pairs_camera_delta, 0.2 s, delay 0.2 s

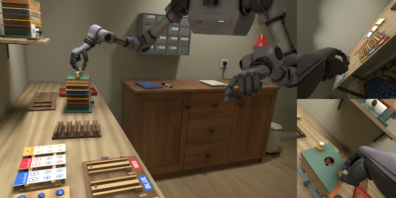R -380 -171 1290, -5 97 25, -87 8 -48, 16, tips 15 28 125, 21 59 125, 5 60 125, -12 43 56, -28 40 51. L 274 19 673, -15 95 -28, 80 28 52, 0, tips 32 -78 94, 26 -110 121, 5 -40 64, -11 -38 59, -27 -36 54. Base. Camera 396, 5 -97 -26

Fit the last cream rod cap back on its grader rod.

R: position x=+2 y=-10 z=-1 grip=+1 thumb thumb_x=+0 thumb_y=+2 thumb_z=+0 index index_x=+0 index_y=+3 index_z=+0 middle middle_x=+0 middle_y=+2 middle_z=+0 ring ring_x=+0 ring_y=-2 ring_z=+8 little little_x=+0 little_y=-2 little_z=+6 | L: thumb thumb_x=+0 thumb_y=+0 thumb_z=+0 index index_x=+0 index_y=+1 index_z=+0 middle middle_x=+0 middle_y=+0 middle_z=+1 ring ring_x=+0 ring_y=+0 ring_z=+0 little little_x=+0 little_y=+0 little_z=+0 | base forward=+0 left=+0 turn_left=+0.0
